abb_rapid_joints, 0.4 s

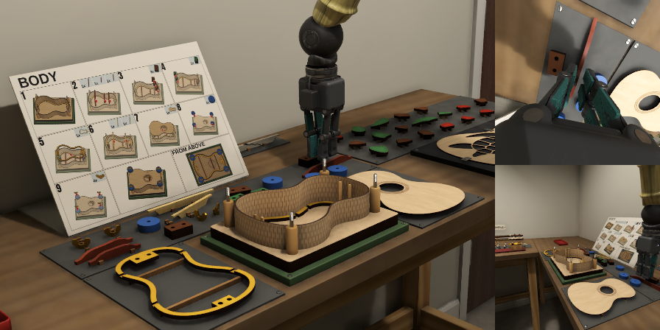R joints 133 18 -4 104 -20 -29 100, 712 -394 932, 0 0 -100, -99 15 0, 15. Torso joints 711. Base. Camera -67 938 1437, 56 -76 -33, -81 -58 -4
MoveAbsJ [133.2,18.2,-4.2,104.1,-19.7,-28.8,100.1], vmax, fine, tool0;
g_MoveTo 15.1;
Set_torso [710.6];
Set_base [0.0,0.0,0.0];

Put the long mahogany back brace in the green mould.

MoveAbsJ [131.2,18.2,-4.1,103.6,-19.5,-27.2,99.9], vmax, fine, tool0;
